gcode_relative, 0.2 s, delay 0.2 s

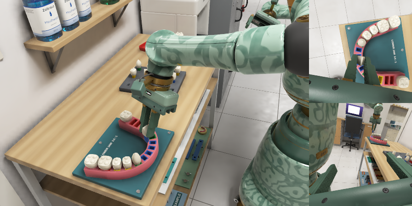R 305 -84 136, -18 98 -10, 89 20 41, 110. L 310 633 131, 4 36 -93, 100 -10 1, 16. Camera -36 970 589, 54 -58 -61, -77 -64 -7

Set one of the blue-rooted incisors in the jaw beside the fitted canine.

T2 G91 G1 X0.0 Y0.0 Z0.0 A0.0 B0.0 C0.0 S0.2
